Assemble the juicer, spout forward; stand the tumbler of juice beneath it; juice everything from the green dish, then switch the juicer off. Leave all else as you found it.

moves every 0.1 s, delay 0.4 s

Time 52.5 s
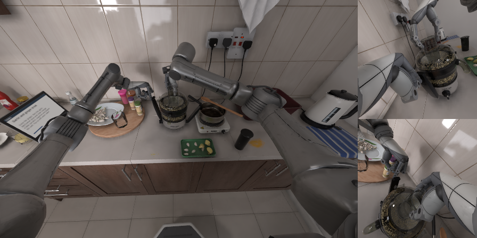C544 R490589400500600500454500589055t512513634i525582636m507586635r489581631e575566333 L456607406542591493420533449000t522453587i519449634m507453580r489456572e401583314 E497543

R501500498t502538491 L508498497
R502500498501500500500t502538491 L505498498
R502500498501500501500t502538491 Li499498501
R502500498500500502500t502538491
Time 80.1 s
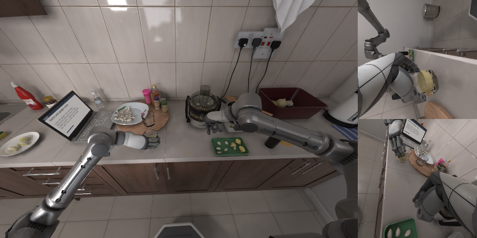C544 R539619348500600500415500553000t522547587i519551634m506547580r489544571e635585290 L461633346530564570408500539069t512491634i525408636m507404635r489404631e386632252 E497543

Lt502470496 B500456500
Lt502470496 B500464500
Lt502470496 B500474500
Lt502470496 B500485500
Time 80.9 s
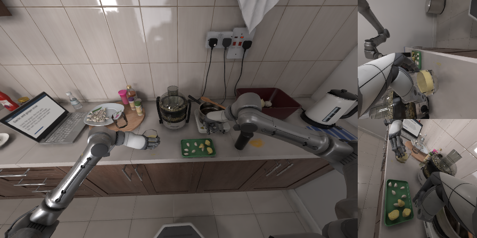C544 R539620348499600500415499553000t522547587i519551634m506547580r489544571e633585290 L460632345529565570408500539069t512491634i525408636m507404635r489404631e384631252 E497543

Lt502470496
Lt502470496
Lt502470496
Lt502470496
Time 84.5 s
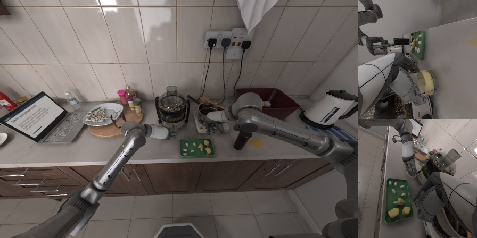C544 R539620348500600500415500553000t522547587i519551634m506547580r489544571e635585290 L483640366519565574403500526078t511496634i525403636m507400635r489400631e408638268 E497543

L498495494m499501500r500501500
L496489487m499503500r500502500
L494483480e496502492
L493480476
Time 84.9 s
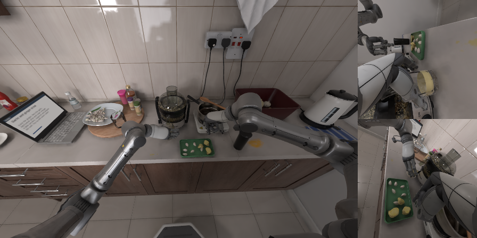C544 R539620348500600500415500553000t522547587i519551634m506547580r489544571e635585290 L483640366519565574403500526103t509508634i525390636m507388636r489388632e408638268 E497543

L494481478
L494484482
L496490489
hold
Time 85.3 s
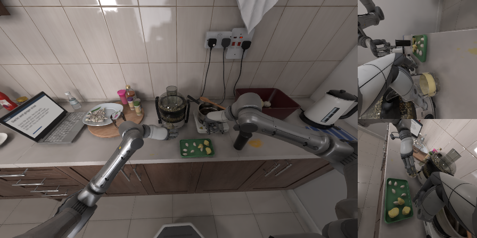C544 R539620348500600500415500553000t522547587i519551634m506547580r489544571e635585290 L481636361519565574403500526101t509507634i525390636m506390635r489390632e407639266 E497543

hold
hold
Rt500501504i499506502
Rt497497524i497523505
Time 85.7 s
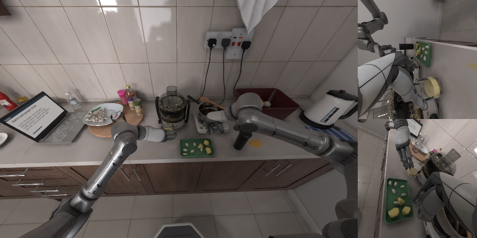C544 R539620348500600500415500553000t522547587i519551634m506547580r489544571e635585290 L479630354519565574403500526101t509507634i525390636m506390635r489390632e404639264 E497543

Rt492476543i497543503
Rt488451539i498550498
Rt490448519i500537495
Rt495468503
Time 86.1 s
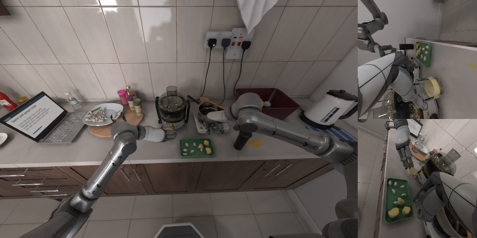C544 R539620348500600500415500553000t522548588i519552635m506547580r489544571e635585290 L479630354519565574403500526101t509507634i525390636m506390635r489390632e404638264 E497543

Rt498487498
hold
hold
Rt500499500
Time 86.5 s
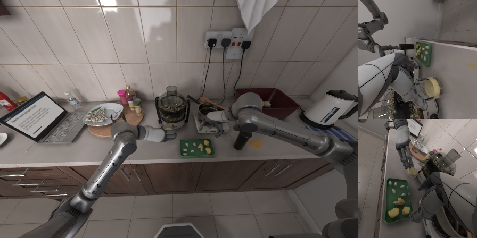C544 R539620348500600500415500553057t511503635i516607636m506547580r489544571e635585290 L479630354519565574403500526101t509507634i525390636m506390635r489390632e404638264 E497543

hold
hold
hold
hold
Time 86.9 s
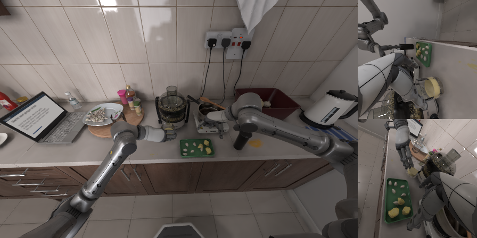C544 R539620348500600500415500553073t509490633i516612634m506547580r489544571e635585290 L479630354519565574403500526101t509507634i525390636m506390635r489390632e404638264 E497543

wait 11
R499501499500505500500t501504501i500493502 L497496497498496497500
R498504498500510500500t501508501i500489502 L494494496496493495500
R498506497500514500500t502510501i500487501 L491493496493490493500
R497508497500517500500t502510500i500489500 L488492496491487491500
R497509498500519500500t502509499i500491496 L487492496490486490500e513508492
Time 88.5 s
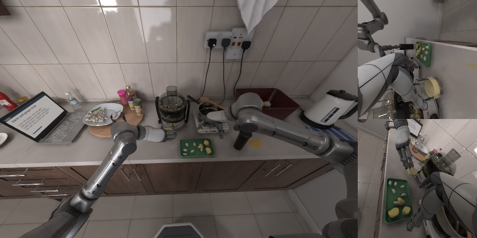C544 R539620348500600500416500554073t509490633i516612634m506547580r489544571e635585290 L479629354519565574403500525101t509507634i525390636m506390635r489390632e404638264 E497543

R497508498501519500500t502509496i500491493 L487492497490486491500e514508494
R497508498501519499500t502509493i500491490 L487493499490486491500
R497509498500519499500t502509491i500491492 L486493501491486491500
R497509498500519500500t502509492i500491495 L486494502490486491500
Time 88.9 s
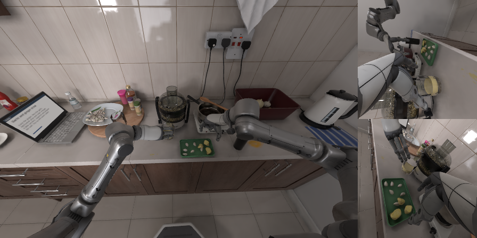C544 R538623348499600500429500571052t511503634i516595636m506547580r489544571e633590289 L475627352515571569401513508101t509507634i525390636m506390635r489390632e407641261 E497543

R497509498500519500500t502510495i500496498 L486494504490486491500
R498509498500519499500i500497500 L487494506490486491500
R498508498500519499500t499498503i501497499 L488495508491486491500
R497509498500519499500t499504502i502489497m500500497r500500497 L488495509491486491500e518502506
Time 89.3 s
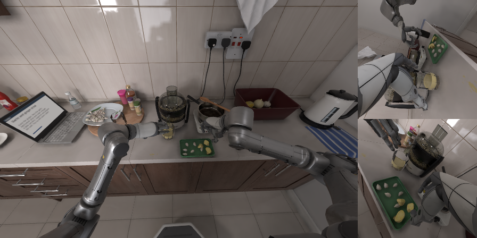C544 R538627348500600500452500588032t514516626i516582624m506547580r489544571e628599289 L469624352512578561405526485101t509507634i525390636m506390635r489390632e412643258 E497543

R497509498500519499500t500497499i500499500m501500500r500499500 L489495510490486491500e515501508
R498509498500519499500t500500497i499503501m500500501r500500501 L490496510490486490500e501497509
R498509498500519500500t500500498 L489497511491486491500e496496509
R497509498500519500500t501503500 L489496512491486491500e504497511
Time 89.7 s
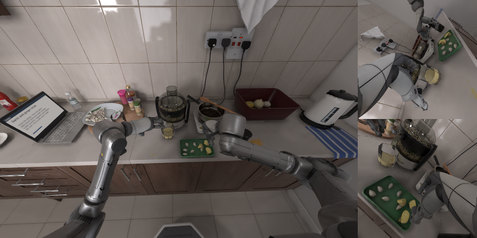C544 R537631347499600500479500598025t515521624i517577623m506547580r489544571e621608289 L464623355512585551414535462101t509507634i525390636m506390636r489390632e417644259 E497543

R497509498500519499500 L491496512490486491500e509498512
R498508498500519499500 L492497512490486491500e500495511
R498508498500518499500 L492497512491486491500e497495511
R498509498500514499500e486508503 L491497512491486491500e503496512
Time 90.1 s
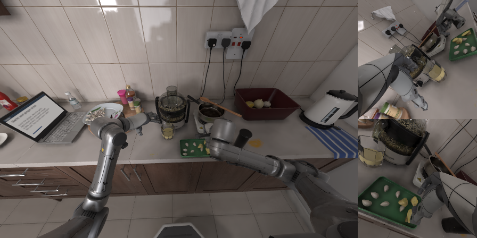C544 R536635347499600500507500600023t515522622i517577623m507547580r489543572e613615290 L460622359515590541430539441101t509507634i525390636m506390636r489390632e419644262 E497543

R499510499500510499500e494502503 L492498512490486491500e501495513
Re499498503 L493497513490486491500e496493513
R501501499 L493498513491486491500e501494513
R500500499500500500500 L492497513491486491500e503494513
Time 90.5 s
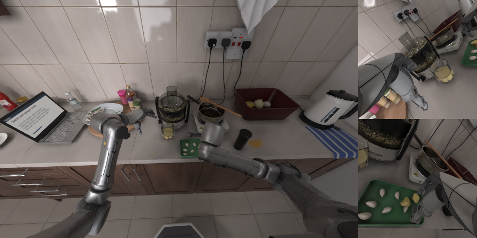C544 R536639346500600500533500594022t515524623i517577623m506547580r489544572e604622291 L457621364521593531449537422101t509507634i525390636m506390636r489390632e420642267 E497543

L493498513491486491500e496492513
R500499499 L492498515491486491500e497492514
L492499515490486491500
L493498513490486491500e507493515
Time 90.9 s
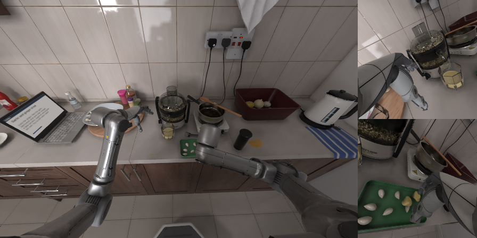C544 R536641346500600500539500592022t515524623i517577623m506547580r489544572e602622292 L454620370528593522472530409101t509507634i525390636m506390636r489390632e421640272 E497543

L494498512491486491500e497492512
L494498511491487491500e497492512
L494499510491487491500e504493512
L495499509493489493500e508494511
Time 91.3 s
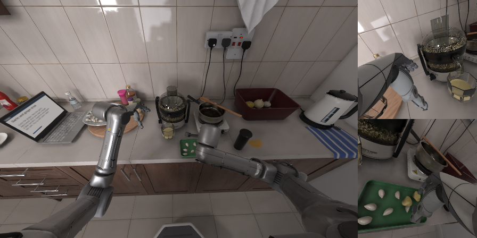C544 R536641346500600500539500592022t515524623i517577623m506547580r489544572e602622292 L451620376537591515495518402101t509507634i525390636m506390635r489390632e421637278 E497543

L497498507495492495500
hold
hold
hold
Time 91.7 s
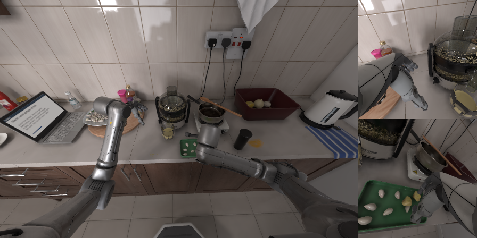C544 R536641346500600500539500592022t515524623i517577623m506547580r489544572e602622292 L449619381547588511516504401101t509507634i525390636m506390636r489390632e421634283 E497543

hold
hold
R499499499
hold
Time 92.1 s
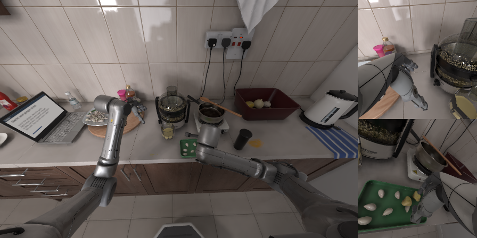C544 R536641346500600500539500592022t515524623i517577623m506547580r489544572e602622292 L448619383549586511520500402101t509507634i525390636m506390636r489390632e423633285 E497543

R499499499
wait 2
R497504500t500498499i500502500
R494509501
R492512501
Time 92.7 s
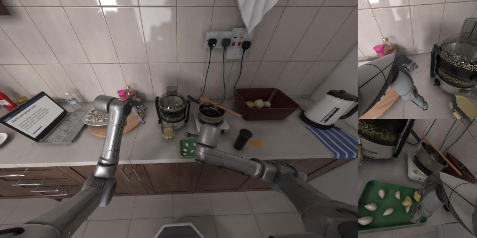C544 R535641346500600500539500592022t515524623i517577623m506547580r489544572e602622292 L448619383549586511520501402101t509507634i525390636m506390636r489390632e423633285 E497543

R493512501e498501501
R495511500
R498510499 L500499499
R499509499
R500509498
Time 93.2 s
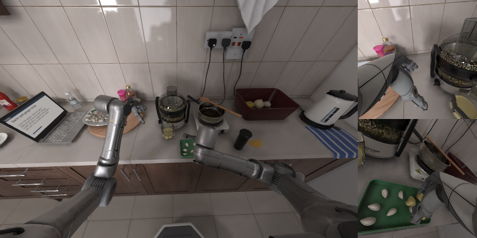C544 R533644347500600500539500592024t515522622i517579623m506547580r489544572e600623292 L448619383549586511520501402101t509507634i525390636m506390636r489390632e423633285 E497543

hold
R500501499
Rt500500501
Rt500503501i500497501
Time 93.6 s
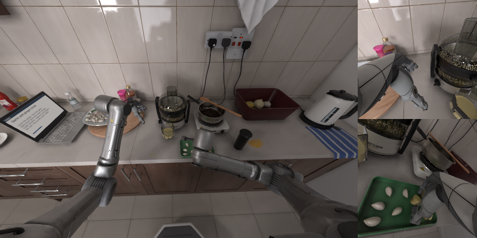C544 R532649347500600500539500592024t515522622i517579623m506547580r489544572e600624291 L448619383549586511520501402101t509507634i525390636m506390636r489390632e423633285 E497543

Rt501505500i500496500
Rt501505500i501495500
Rt501505500i501495500
Rt501505500
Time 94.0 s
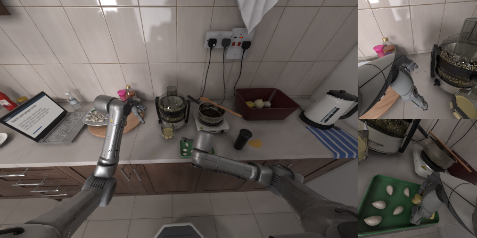C544 R532650347500600500539500592024t515522622i517579623m506547580r489544572e600625291 L448619383549586511520501402101t509507634i525390636m506390636r489390632e423633285 E497543

Rt501505500i500496500
Rt501505500i500495500
Rt501505500
Rt501505500i501495500
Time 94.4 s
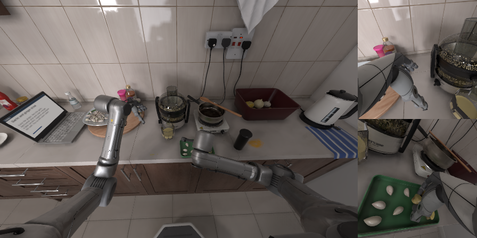C544 R532650347500600500539500592016t516528622i518574623m506547580r489544572e600625291 L448619383549586511520501402101t509507634i525390636m506390636r489390632e423633285 E497543

Rt501505500i501495500
Rt501505500
Rt501505500i500495500
Rt500501500i500499500
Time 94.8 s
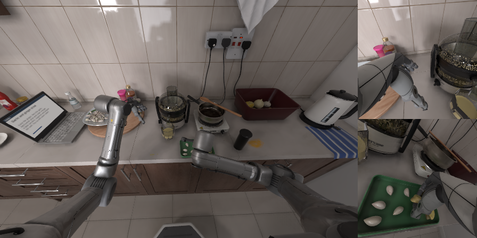C544 R532650347500600500539500592008t517534622i518570623m506547580r489544572e600625291 L448619383549586511520501402101t509507634i525390636m506390636r489390632e423633285 E497543

Rt500503498i500496498m500500498r500500498
Rt500505498i501495497m500500496r500500497
Rt500504498r500500497
Rt500502500i500497500m500500497r500500497
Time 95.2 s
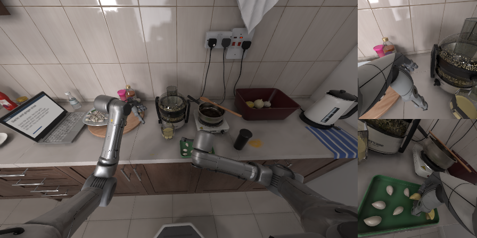C544 R532650347500600500539500592001t518539623i519566624m506547580r489544572e600625291 L448619383549586511520501402101t509507634i525390636m506390636r489390632e423633285 E497543

Ri500498500m500500497r500500497
Rm500500497r500501497
Rt500502499
hold
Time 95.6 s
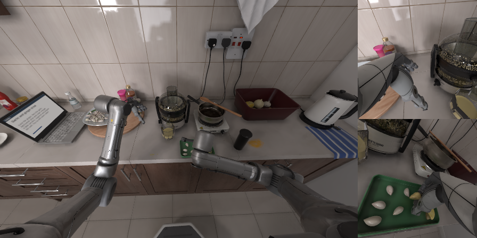C544 R532651347500600500539500592000t518540622i519564623m507547577r489544569e600625290 L448619383549586511520501402101t509507634i525390636m506390636r489390632e423633285 E497543

R500498499
R500495499
R499487501500499500500
R497477503500497500500
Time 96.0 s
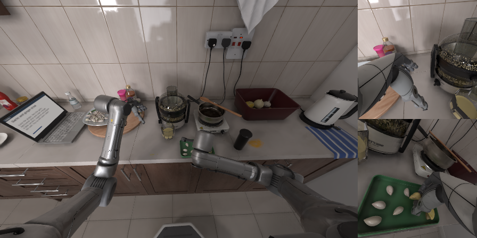C544 R532650347500600500539500592000t518540622i519564623m507547573r489544565e600625291 L448619383549586511520501402101t509507634i525390636m506390636r489390632e423633285 E497543

R493466509500494500500
R488456517500490500500e495478529
R485452521500487500500e493472533
R484450523500487500500e493468534
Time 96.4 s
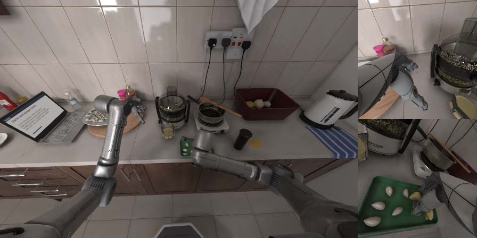C544 R532648347500600500539500592000t518540622i519564624m507547573r489545565e600624291 L448619383549586511520501402101t509507634i525390636m506390636r489390632e423633285 E497543

R483451523500487501500e499456536
R482451524501486501500e507440539
R482451524501486500500t499503500i500496499e510431536
R482452525500487500500t500503499i501496498m500501499r500500499e506430531
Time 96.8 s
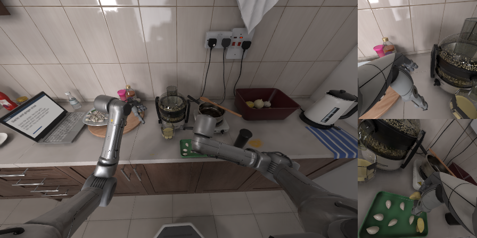C544 R527632354500600500526500596000t518540622i519564624m507547573r489545565e597616302 L448619383549586511520501402101t509507634i525390636m506390636r489390632e423633285 E497543

R481453526500487501500t499504499i501495498e499443523
R480453526500487501500t499504499m500501498r500501498e490459518
R479455527500487501500t500505499i501495498m500501497r500501498e483468516
R477457529500487501500t500505499r500501498
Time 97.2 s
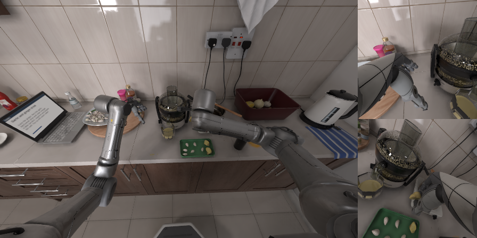C544 R520611364501600500507500600000t518540622i519564624m507547573r489545565e598593317 L448619382549586511520501402101t509507634i525390636m506390636r489390632e423633285 E497543

R475461532501487501500t500505498i501494497m500500498r500501498
R473464534501487501500t500505498
R470475536501487501500t500505499m500500499
R468490537501487501500t499505499i501494498r500500499e463494510
